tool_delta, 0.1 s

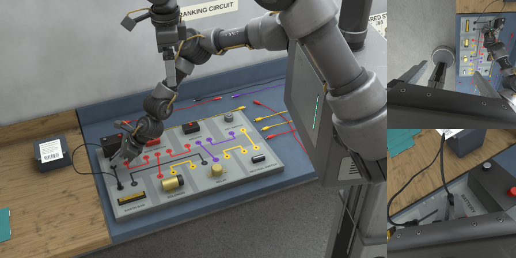R -347 1073 1164, -71 70 -1, -1 1 100, 13. L -86 545 914, 0 100 0, -10 0 100, 110. Base. Camera 1135, -3 63 78, 100 5 0

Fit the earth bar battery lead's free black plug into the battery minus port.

R494500505500500500487 L500500500 B500500500
